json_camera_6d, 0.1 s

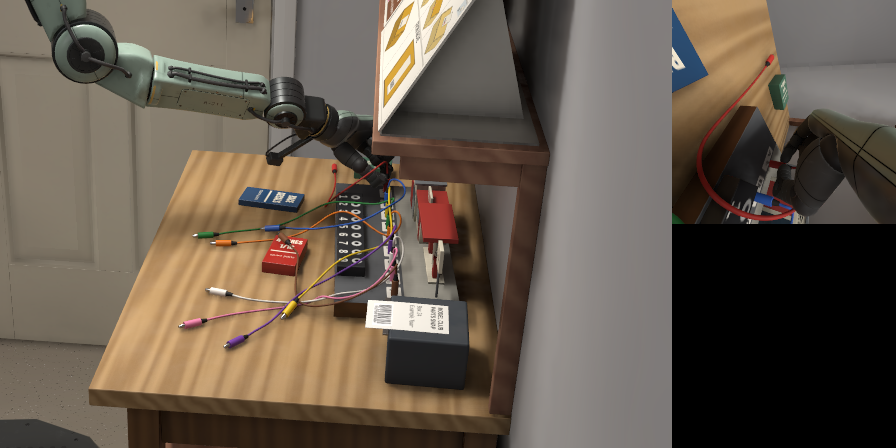R 97 -79 2025, 69 72 9, 31 -40 86, 0, tips 21 41 129, 25 65 132, 8 53 78, -13 51 69. Camera 866, 5 -90 -44
{"arm": {"position": [0.097, -0.079, 2.025], "rotation": [-0.650, 0.570, 0.503, 0.311, -0.405, 0.860], "gripper": 0.000, "thumb": [0.021, 0.041, 0.129], "index": [0.025, 0.065, 0.132], "middle": [0.008, 0.053, 0.078], "ring": [-0.013, 0.051, 0.069]}}

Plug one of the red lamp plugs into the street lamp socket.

{"arm": {"position": [0.096, -0.075, 2.026], "rotation": [-0.652, 0.568, 0.502, 0.310, -0.404, 0.861], "gripper": 0.000, "thumb": [0.025, 0.064, 0.117], "index": [0.030, 0.044, 0.117], "middle": [0.008, 0.054, 0.077], "ring": [-0.013, 0.051, 0.068]}}
